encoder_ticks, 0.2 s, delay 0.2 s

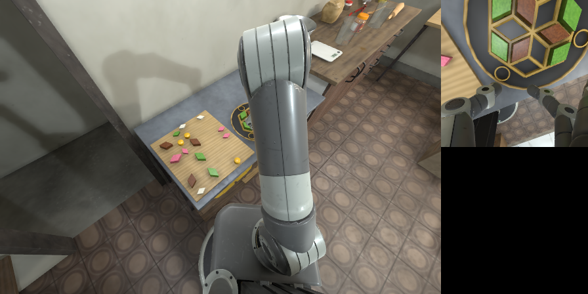R joints -29 33 -33 107 8 52 42, 589 3 98, 2 -5 -100, 33 -94 6, 44, tips 0 -35 176, 30 122 160, 0 33 179, -30 124 157. Torso joints 728. Camera 9 161 783, 53 4 -84, 7 -100 0
1722,2429,1667,3269,2136,2637,2521,44,0,-35,176,30,122,160,0,33,179,-30,124,157,728

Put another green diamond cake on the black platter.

1561,2329,1649,3428,2111,2562,2649,45,0,-35,176,30,125,157,0,33,179,-30,124,157,728
